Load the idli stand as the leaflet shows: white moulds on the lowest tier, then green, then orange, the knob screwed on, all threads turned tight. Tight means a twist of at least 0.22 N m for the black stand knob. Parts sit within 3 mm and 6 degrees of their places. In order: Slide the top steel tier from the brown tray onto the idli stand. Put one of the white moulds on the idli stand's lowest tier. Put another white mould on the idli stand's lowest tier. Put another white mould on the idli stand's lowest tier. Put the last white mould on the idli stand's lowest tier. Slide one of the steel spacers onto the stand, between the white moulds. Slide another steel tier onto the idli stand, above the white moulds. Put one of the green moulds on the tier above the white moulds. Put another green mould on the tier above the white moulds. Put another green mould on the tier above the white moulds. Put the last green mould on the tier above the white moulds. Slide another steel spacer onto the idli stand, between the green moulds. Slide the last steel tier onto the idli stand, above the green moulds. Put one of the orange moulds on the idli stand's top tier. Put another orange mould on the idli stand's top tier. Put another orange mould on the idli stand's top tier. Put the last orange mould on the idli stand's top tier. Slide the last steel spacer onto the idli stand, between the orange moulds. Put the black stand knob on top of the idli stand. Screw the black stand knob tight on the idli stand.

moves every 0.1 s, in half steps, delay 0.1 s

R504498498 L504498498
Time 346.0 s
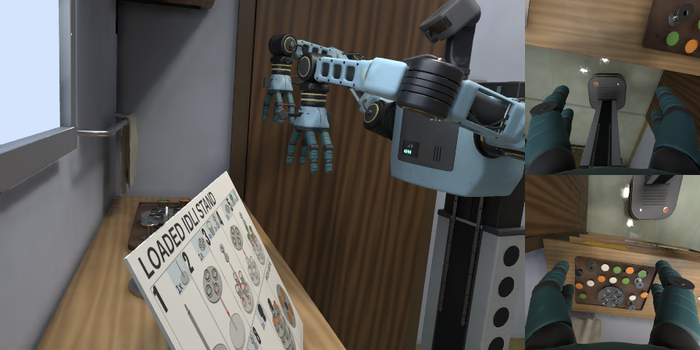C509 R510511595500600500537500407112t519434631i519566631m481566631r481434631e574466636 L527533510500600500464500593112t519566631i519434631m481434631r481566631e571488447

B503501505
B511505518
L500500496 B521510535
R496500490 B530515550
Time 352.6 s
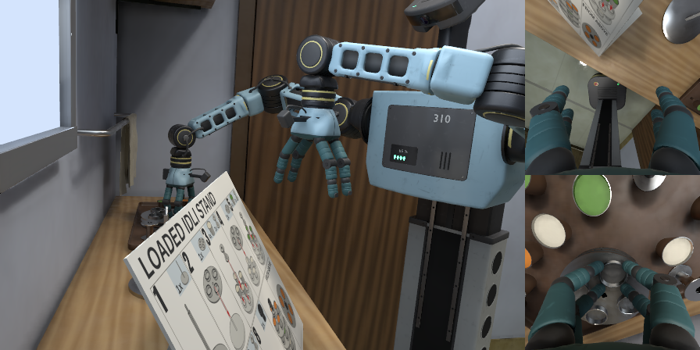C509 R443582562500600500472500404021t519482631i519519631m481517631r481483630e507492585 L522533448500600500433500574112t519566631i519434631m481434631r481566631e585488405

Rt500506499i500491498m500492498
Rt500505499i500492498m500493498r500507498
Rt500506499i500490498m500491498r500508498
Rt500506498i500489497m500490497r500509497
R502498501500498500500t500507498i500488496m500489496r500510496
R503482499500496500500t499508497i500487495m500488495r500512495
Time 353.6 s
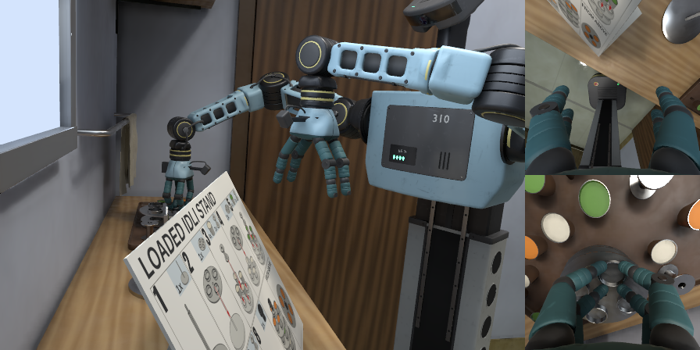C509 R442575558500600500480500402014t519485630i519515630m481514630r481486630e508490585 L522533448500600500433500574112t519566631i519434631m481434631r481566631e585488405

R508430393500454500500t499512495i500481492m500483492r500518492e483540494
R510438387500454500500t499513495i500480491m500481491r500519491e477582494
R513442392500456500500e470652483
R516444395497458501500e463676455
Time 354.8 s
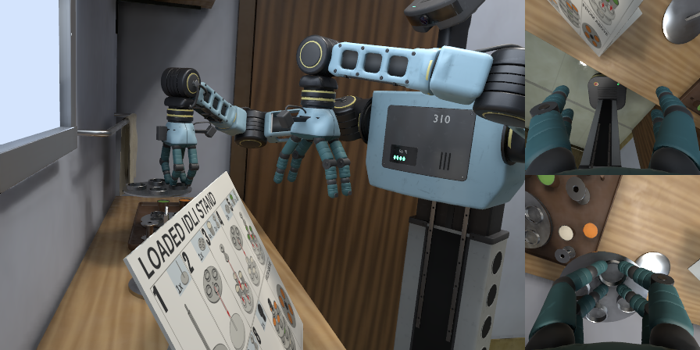C509 R453546501500600501559500419013t520486630i519515630m481514630r481486630e492518562 L522533448500600500433500574112t519566631i519434631m481434631r481566631e585488405

R543476392498454499500t499511496i500482492m500483492r500517492e476464430
R544486393498454499500e480466429
R541496398497454501500e485460435
R533504414497460501500e490470444
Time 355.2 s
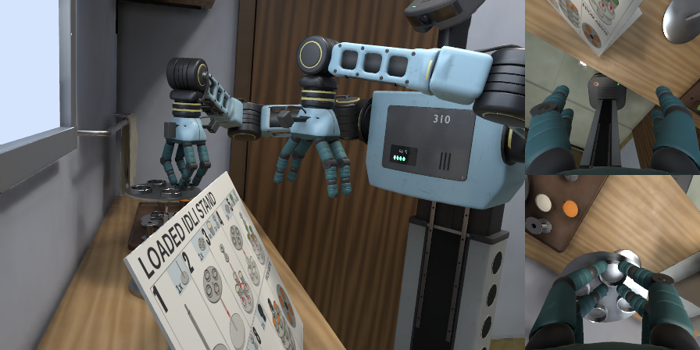C509 R460542482500600501579500439013t520486630i519515630m481514630r481486630e488512550 L522533448500600500433500574112t519566631i519434631m481434631r481566631e585488405

R524512438497468501500t499510496m500484493r500516493e494478457
R515512465498480499500i500483493e498492476
Rm500485493e500502489
hold
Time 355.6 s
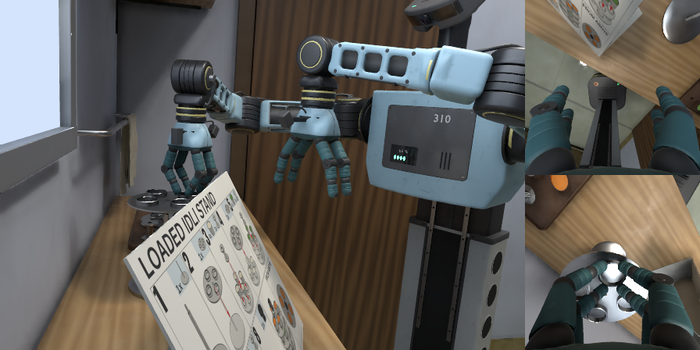C509 R463544471500600501589500455013t520486630i519515630m481514630r481486630e487508542 L522533448500600500433500574112t519566631i519434631m481434631r481566631e585488405

hold
hold
R504498499499500502500
hold
hold
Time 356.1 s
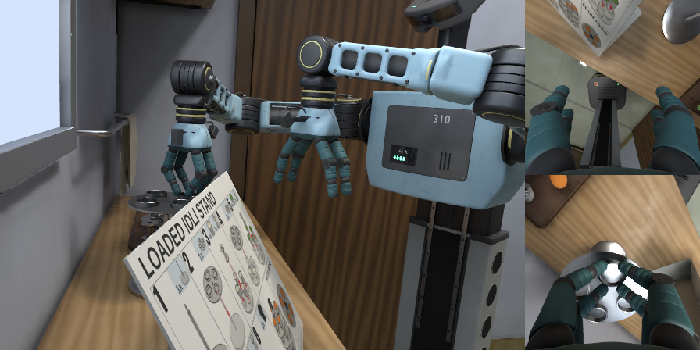C509 R463544471500600500589500455013t520486630i519515630m481514630r481486630e487509542 L522533448500600500433500574112t519566631i519434631m481434631r481566631e585488405

hold
R500500500
R499504497
R499510497
R501512498
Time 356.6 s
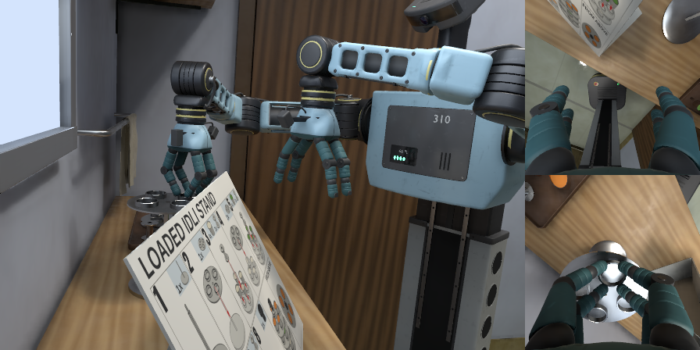C509 R463545471500600500589500455013t520486630i519515630m481514630r481486630e487509542 L522533448500600500433500574112t519566631i519434631m481434631r481566631e585488405

hold
R504502501
hold
hold
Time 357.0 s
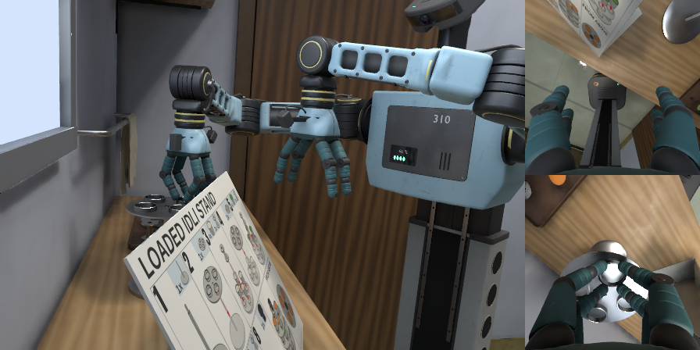C509 R463547471500600500589500455013t520486630i519515630m481514630r481486630e487509542 L522533448500600500433500574112t519566631i519434631m481434631r481566631e585488405

hold
R503498499
R503502499
R504510499
R504520501
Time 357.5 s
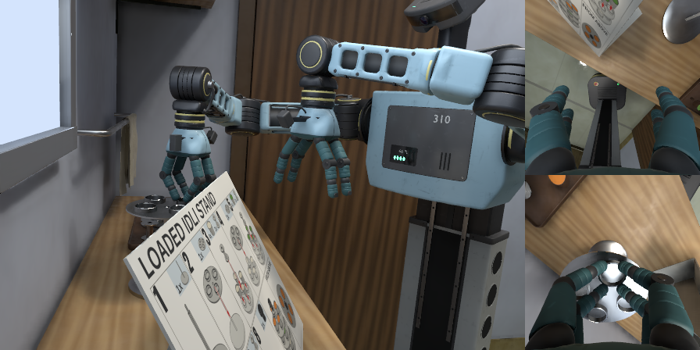C509 R463548471500600500589500455013t520486630i519515630m481514630r481486630e487510542 L522533448500600500433500574112t519566631i519434631m481434631r481566631e585488405

R504538501
R502554501
R504574501
R504588499
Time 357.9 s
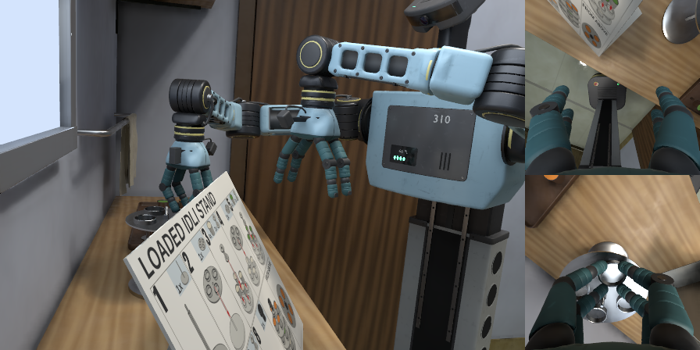C509 R462557471500600500589500455013t520486630i519515630m481513630r481486630e487513543 L522533448500600500433500574112t519566631i519434631m481434631r481566631e585488405

R504596499
R504600499
R504598501
R504590501
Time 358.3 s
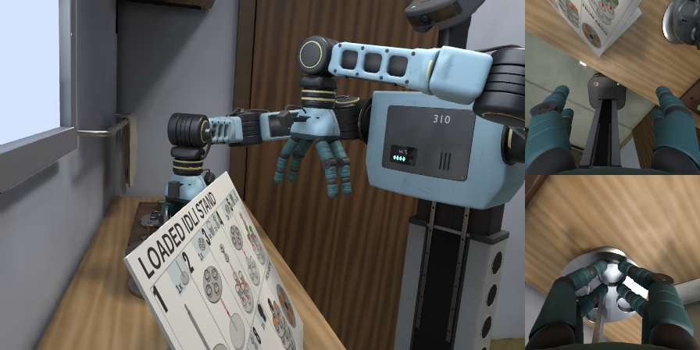C509 R463572471500600500589500455013t520486630i519515630m481513630r481486630e488517543 L522533448500600500433500574112t519566631i519434631m481434631r481566631e585488405

R504568501
R504544501
R504520499
R504508499
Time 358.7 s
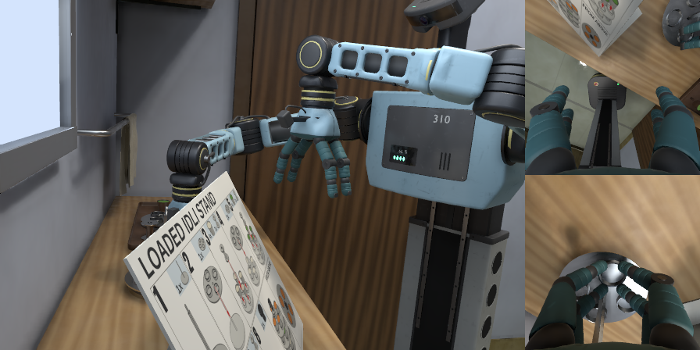C509 R463584471500600500589500455013t520486630i519515630m481513630r481486630e489522543 L522533448500600500433500574112t519566631i519434631m481434631r481566631e585488405

hold
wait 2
R504498501500500500500t499508497i500486494m500488494r500514494
Rt499501499i500495498m500497498r500505498
Rt499493500i500505500m500507500r500494500
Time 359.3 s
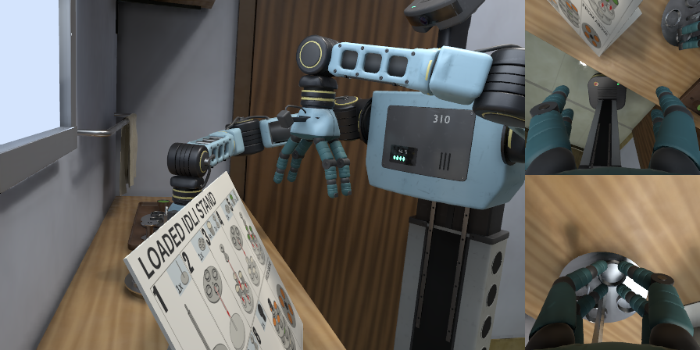C509 R463585471500600500589500455013t520486630i519515630m481513630r481486630e489522543 L522533448500600500433500574112t519566631i519434631m481434631r481566631e585488405

Rt499490501i500509501m500511501r500490501
R502496501t499491501i500511501m500511502r500489501
Ri500507501r500494501
Ri500503500m500503500 L503500499
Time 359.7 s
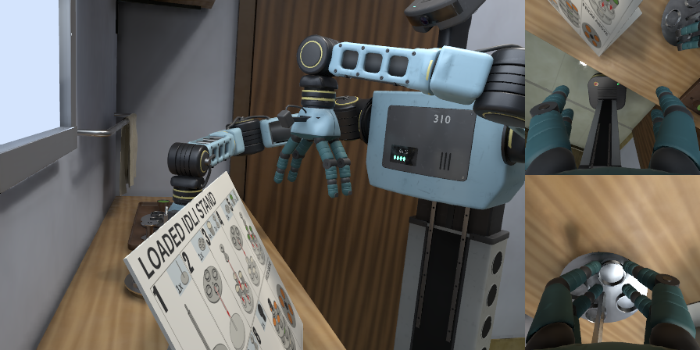C509 R463585471500600500589500455031t519476631i519524631m481523631r481476631e489522543 L522533448500600500433500574112t519566631i519434631m481434631r481566631e585488405

Rm500501500
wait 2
R504488506i500501500m500501500r500499500
R506478519500496500500
R508468554500494500500
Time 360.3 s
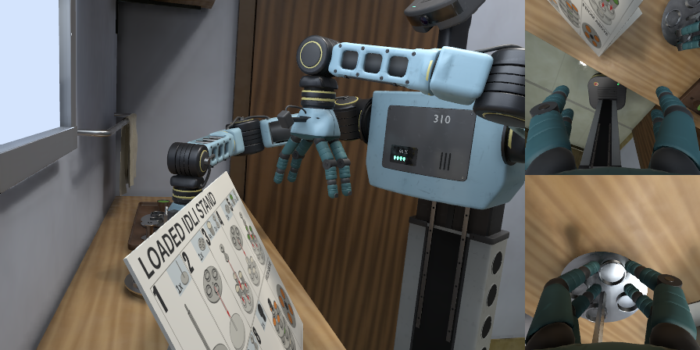C509 R463584471500600500589500455033t519476631i519524631m481524631r481476631e489522543 L522533448500600500433500574112t519566631i519434631m481434631r481566631e585488405

R510466591500492500500
R511468619500494500500
R509472630501494498500
R508476634501494498500
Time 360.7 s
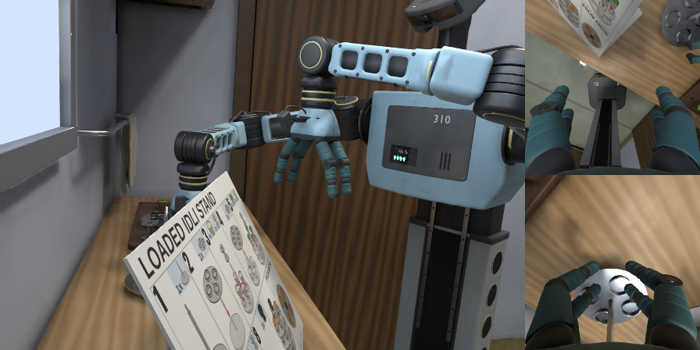C509 R464578487499600499591501459033t519475631i519525631m481525631r481475631e492517562 L522533448500600500433500574112t519566631i519434631m481434631r481566631e585488405

R505480635501494498500
R504484637
R504486639503496499500
R504488639503496499500
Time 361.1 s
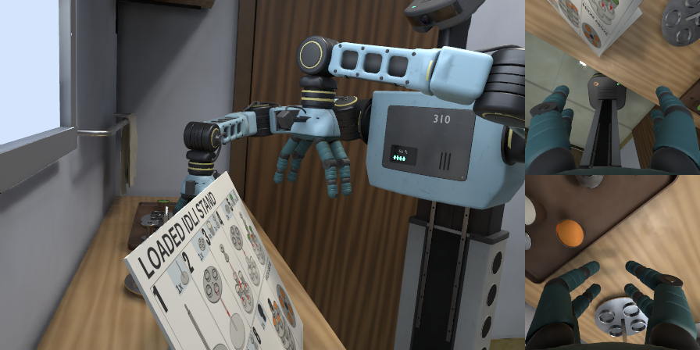C509 R464575511499600499592500462033t519475631i519525631m481525631r481475631e502509581 L522533448500600500433500574112t519566631i519434631m481434631r481566631e585488405

R504490637503494499500
R506492638
R509494637501496498500e577454557
R513498638500496500500e580458550
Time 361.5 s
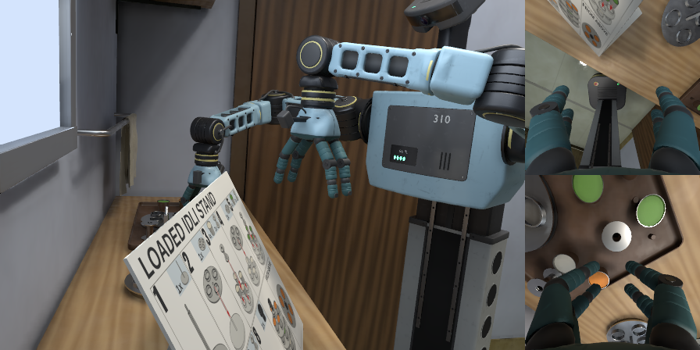C509 R465574532500600500593500464033t519475631i519525631m481525631r481475631e512501590 L522533448500600500433500574112t519566631i519434631m481434631r481566631e585488405

R515500637500496500500e580464543
R521504637502496501500e575464533
R525504634502496501500e575472529
R529508633502496501500
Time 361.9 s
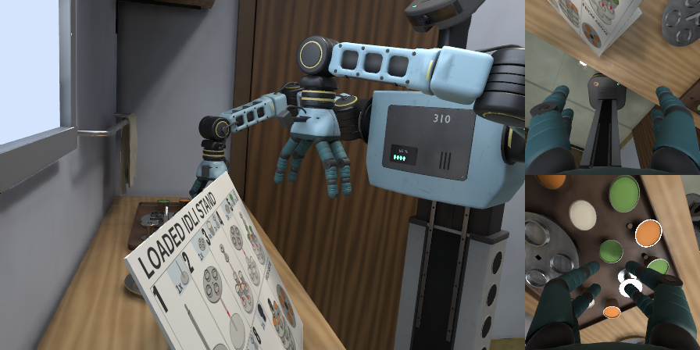C509 R467574559500600499594500467033t519475631i519525631m481525631r481475631e530493600 L522533448500600500433500574112t519566631i519434631m481434631r481566631e585488405

R534510631500496500500
R538512626501494498500
R542512615
R536512589502496501500
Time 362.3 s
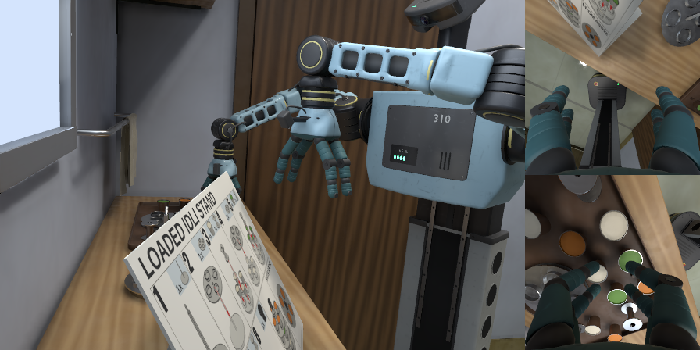C509 R472576579500600499595500469033t519475631i519525631m481525631r481475631e539490602 L522533448500600500433500574112t519566631i519434631m481434631r481566631e585488405

R527510563502496501500e530500506
R516506533
R508502513
hold
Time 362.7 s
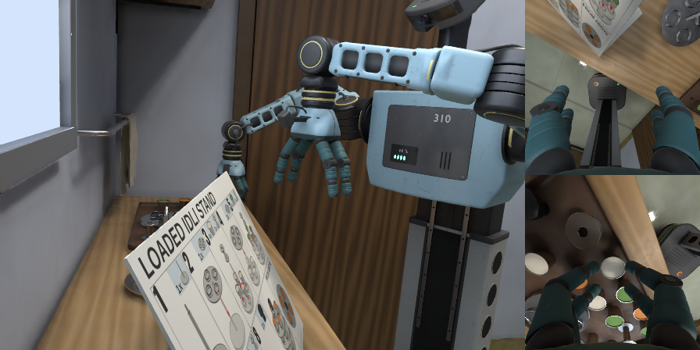C509 R477578592500600499596500472033t519475631i519525631m481525631r481475631e545489603 L522533448500600500433500574112t519566631i519434631m481434631r481566631e585488405

hold
hold
R504514499
R504532499t500504500i500495500m500495500r500506500
R503542499
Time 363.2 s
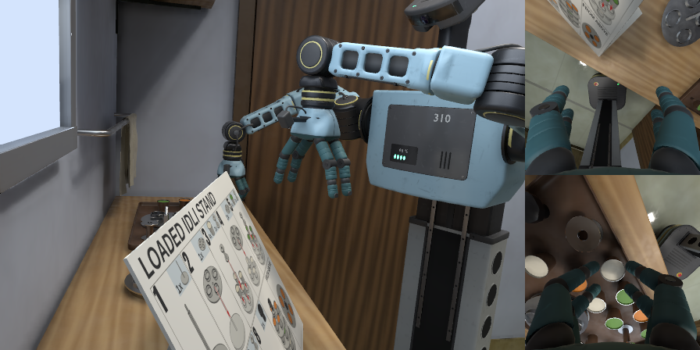C509 R477579593500600500596500472033t519475631i519525631m481525631r481475631e545489603 L522533448500600500433500574112t519566631i519434631m481434631r481566631e585488405

R503536499t500504500i500495500m500495500r500506500
R503522499t500504500i500495500m500495500r500505500
Rt500504500i500501500m500501500r500500499
Rt500501500i500498499m500498499r500503499
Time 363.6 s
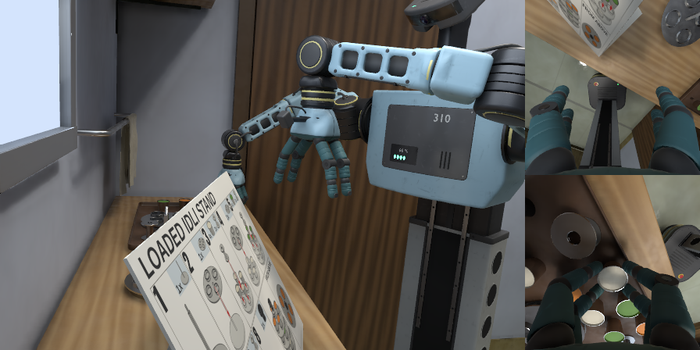C509 R477586593500600500596500472024t519480631i519520631m481520631r481480632e542490603 L522533448500600500433500574112t519566631i519434631m481434631r481566631e585488405

Rt500504499i500491497m500491497r500510497
Rt500507497i500484495m500485495r500515495
hold
Rt500507497
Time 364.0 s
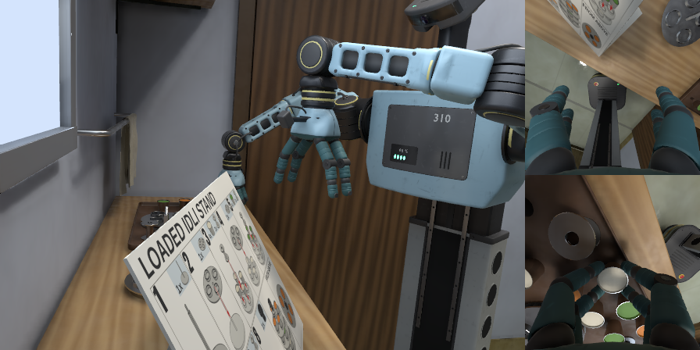C509 R477586593500600500596500472020t519482631i519518630m481518630r481483631e542491603 L522533448500600500433500574112t519566631i519434631m481434631r481566631e585488405

R502494501r500514495
R503476499m500488496
R499454496i500487495
R488436474m500487495e509490499
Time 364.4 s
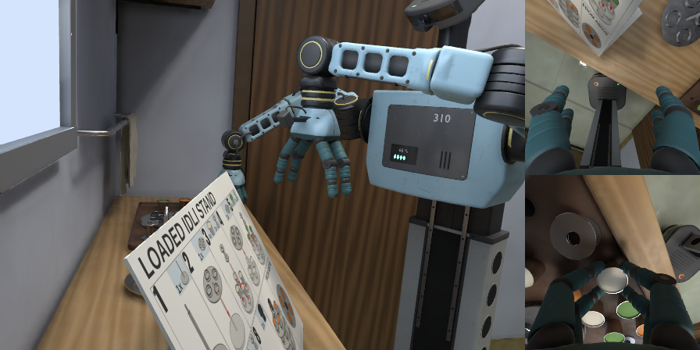C509 R477585593500600500596500472018t519483630i519517630m481517630r481483631e542490603 L522533448500600500433500574112t519566631i519434631m481434631r481566631e585488405

R474430448500502500500t499508498r500515494e491496497
R462440421e468506495
R455454399500502500500
R456470385500502500500
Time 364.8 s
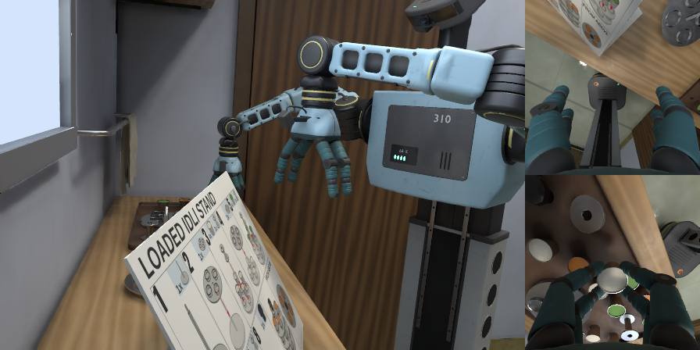C509 R473574585500600500596500471018t519483630i519517630m481517630r481483631e542489603 L522533448500600500433500574112t519566631i519434631m481434631r481566631e585488405

R461480376
R471488373500504500500
R476494370
R485498369
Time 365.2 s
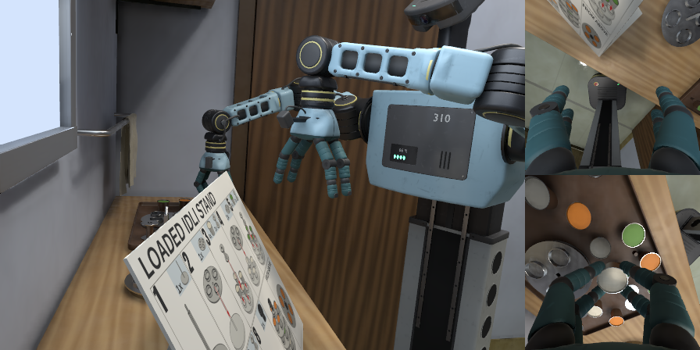C509 R466570565500600501595500470018t519483630i519517630m481517630r481483631e530491600 L522533448500600500433500574112t519566631i519434631m481434631r481566631e585488405

R489502371497502501500
R493504370
R497508370
R500510368500502500500
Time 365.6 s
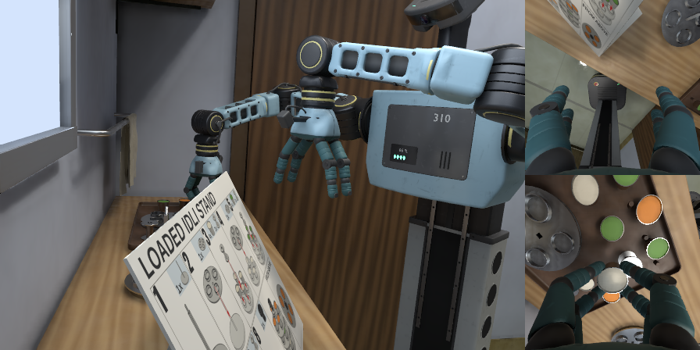C509 R462570539500600500595500468018t519483630i519517630m481517630r481483631e513500591 L522533448500600500433500574112t519566631i519434631m481434631r481566631e585488405

R503510367
R504512368
R506512370497502501500
R508514371
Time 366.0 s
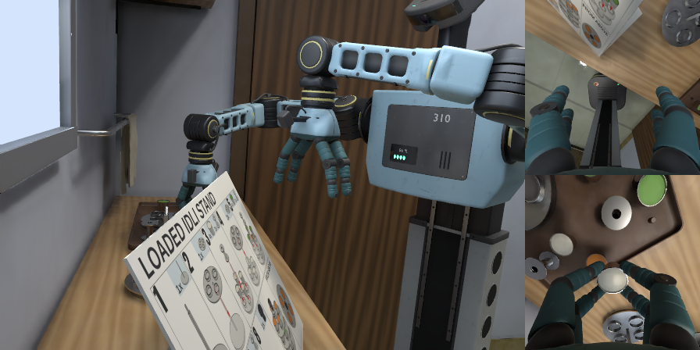C509 R462572518501600501594500467018t519483630i519517630m481517630r481483631e503507582 L522533448500600500433500574112t519566631i519434631m481434631r481566631e585488405

R508514371499502502500e447546403
R508516371499502502500e453542394
R506516370499502502500e460534390
R504518376499504502500
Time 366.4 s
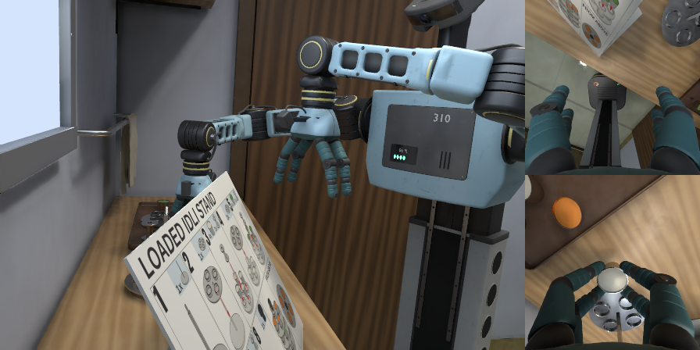C509 R463575496501600501594500466018t519483630i519517630m481517630r481483631e493516565 L522533448500600500433500574112t519566631i519434631m481434631r481566631e585488405

R500516386
R500516411499504502500
R498512440
R500508470
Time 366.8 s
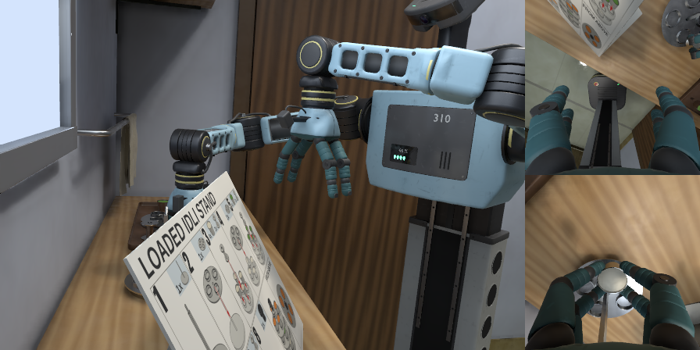C509 R463579474501600501593500464018t519483630i519517630m481517630r481483631e489521544 L522533448500600500433500574112t519566631i519434631m481434631r481566631e585488405

R500502487
hold
hold
hold
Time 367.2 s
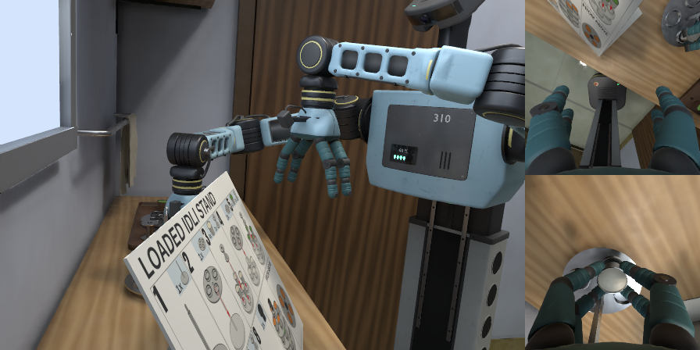C509 R463580471500600500593500463018t519483630i519517630m481517630r481483631e489522543 L522533448500600500433500574112t519566631i519434631m481434631r481566631e585488405

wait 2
R501504503
R501512503
R501518503
R504518501t500506497i500490496m500490496r500511496
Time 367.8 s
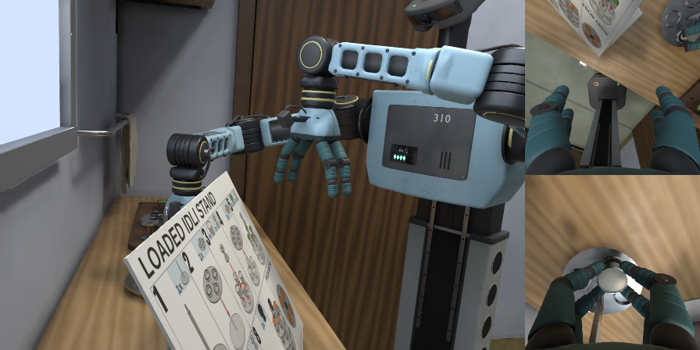C509 R462581471500600500593500463018t519483630i519517630m481517630r481483631e489522543 L522533448500600500433500574112t519566631i519434631m481434631r481566631e585488405

R504512499t500502499i500496499m500497499r500504499
Rt500499500i500501500m500501500r500499500
Rt500497500i500503500m500503500r500497500
R502498501t500495500i500505500m500505500r500495500
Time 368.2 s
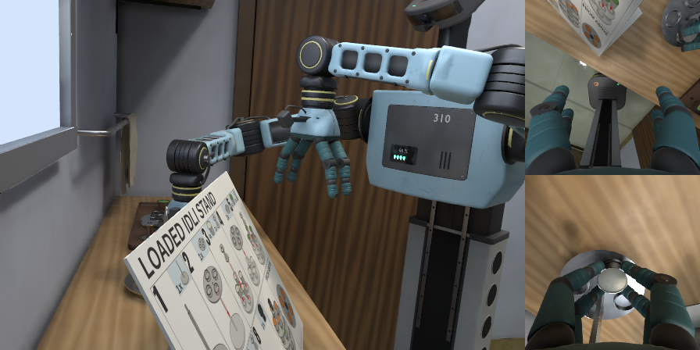C509 R462583471500600500593500463021t519482630i519519631m481518630r481482631e489523543 L522533448500600500433500574112t519566631i519434631m481434631r481566631e585488405

Rt500494501i500506500m500506500r500493500
Rr500494500
hold
Rr500499500
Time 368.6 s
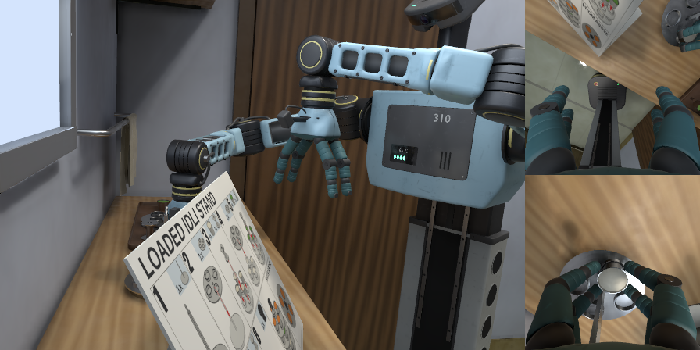C509 R462583471500600500593500463032t519476631i519524631m481524630r481476631e489523543 L522533448500600500433500574112t519566631i519434631m481434631r481566631e585488405

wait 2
R502480501
R502462505
R503454533500494500500
R501460568500486500500
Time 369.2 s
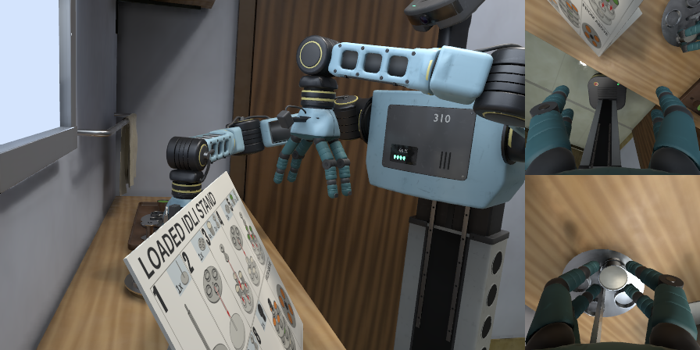C509 R462580472500600500593500464034t519475631i519525631m481525630r481475631e489521545 L522533448500600500433500574112t519566631i519434631m481434631r481566631e585488405

R495472604500482500500
R487480625500480500500
R480488635500482500500
R473492637501482498500
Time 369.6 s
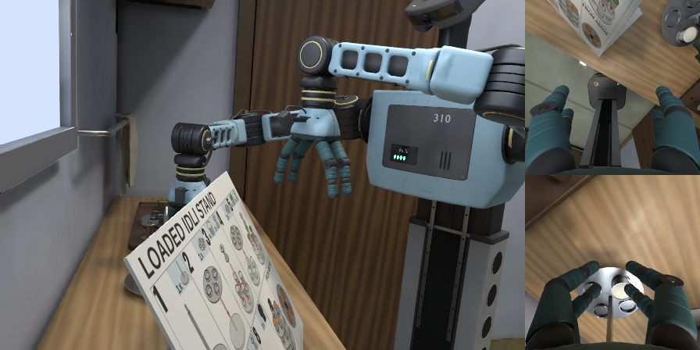C509 R461575490499600500596501473034t519475631i519525631m481525630r481475631e492516563 L522533448500600500433500574112t519566631i519434631m481434631r481566631e585488405

R468496637501482498500
R464498636501482498500
R464500636502480501500
R463502635502480501500
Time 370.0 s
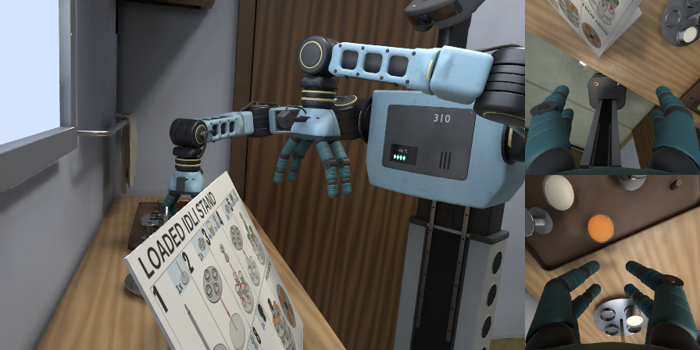C509 R456575511500600499599500483034t519475631i519525631m481525630r481475631e498512575 L522533448500600500433500574112t519566631i519434631m481434631r481566631e585488405

R464504636502482501500
R464504636500482500500
R469504635500482500500
R473504637502482501500
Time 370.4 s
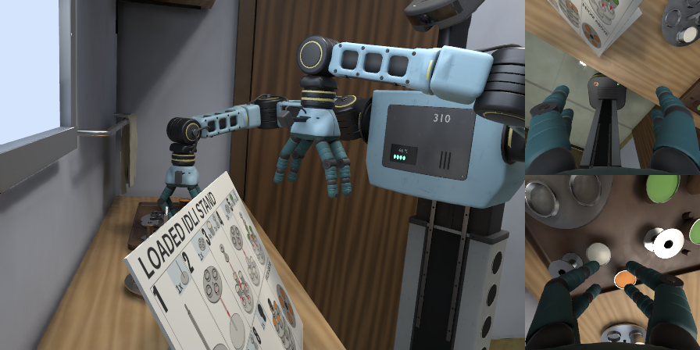C509 R448576537500600499600500496034t519475631i519525631m481525630r481475631e507504586 L522533448500600500433500574112t519566631i519434631m481434631r481566631e585488405

R477504636501482503500
R483504638501482503500e527484525
R488502640501482503500e528488523
R495502640502482501500
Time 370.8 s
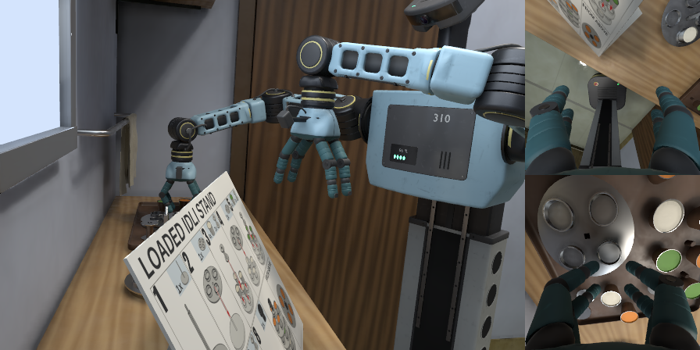C509 R444577559500600499600500506034t519475631i519525631m481525630r481475631e511501590 L522533448500600500433500574112t519566631i519434631m481434631r481566631e585488405

R502502639502482501500
R509500637502482501500
R518500634502484501500
R524500625502486501500
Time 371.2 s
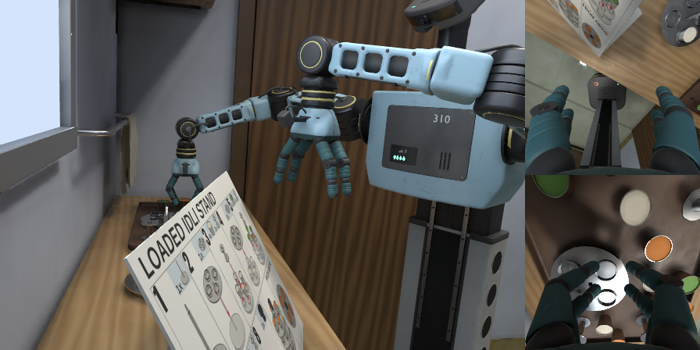C509 R444577586500600500598500518034t519475631i519525631m481525630r481475631e517498594 L522533448500600500433500574112t519566631i519434631m481434631r481566631e585488405

R523502597502490501500
R518504568501492503500
R513504536
R507502515500498500500
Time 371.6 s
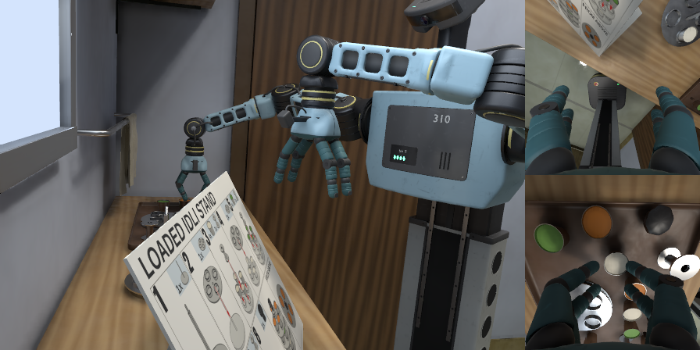C509 R447578602500600500597500524034t519475631i519525631m481525630r481475631e519497595 L522533448500600500433500574112t519566631i519434631m481434631r481566631e585488405

hold
hold
hold
R505514498
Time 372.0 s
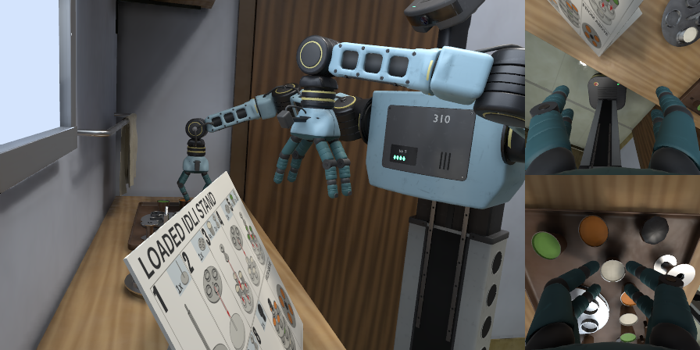C509 R447579604500600500597500525034t519475631i519525631m481525630r481475631e519497595 L522533448500600500433500574112t519566631i519434631m481434631r481566631e585488405

R506530496t500505500i500495500m500495500r500505500
R506538496i500491500m500491500
R503534497t500505500i500496500m500496500r500505500
R502522501t500505500i500496500m500496500r500505500
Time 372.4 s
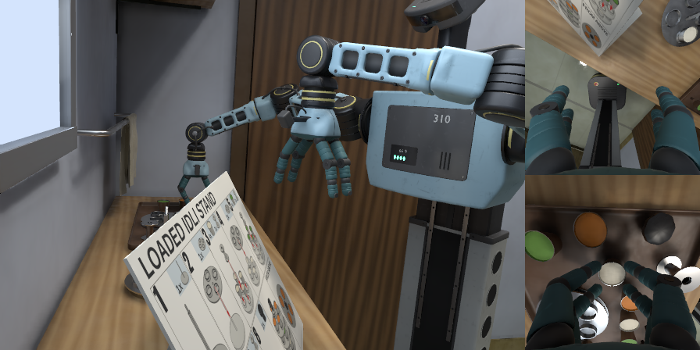C509 R447583603500600500597500525027t519479631i519522631m481521630r481478631e518498595 L522533448500600500433500574112t519566631i519434631m481434631r481566631e585488405

Rt500502500m500499500r500502500
Rt500505498i500491498m500492498r500508498
Rt500508497i500486495m500485495r500513495
Rt499509496i500485494m500484494r500515494
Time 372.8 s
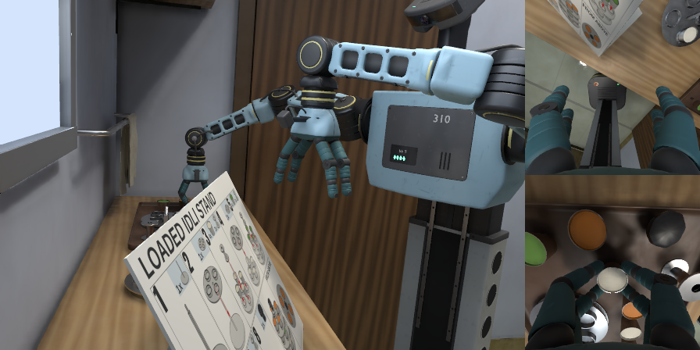C509 R447586603500600500597500525019t519482631i519518631m481518630r481481631e517499594 L522533448500600500433500574112t519566631i519434631m481434631r481566631e585488405

hold
hold
R503478499
R501460492500498500500
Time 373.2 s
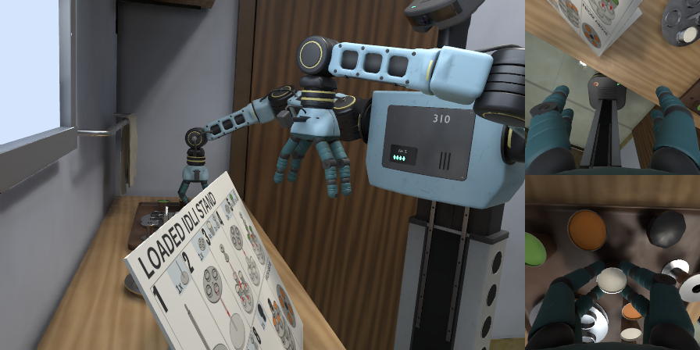C509 R447586603500600500597500525017t519483630i519516630m481517630r481482630e517499594 L522533448500600500433500574112t519566631i519434631m481434631r481566631e585488405

R494448464500490500500e509496505
R484448431500482500500
R475454398500478500500
R471462377500476500500
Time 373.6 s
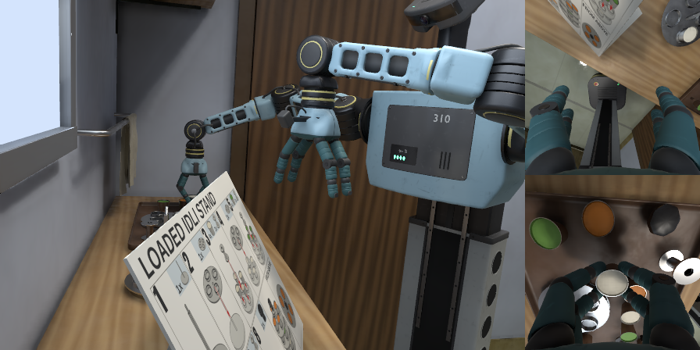C509 R445578596500600500595500531015t519484629i519515630m481515630r481484630e518498595 L522533448500600500433500574112t519566631i519434631m481434631r481566631e585488405

R473470367500474500500
R478476365500474500500
R482480364500474500500
R484484365497474501500
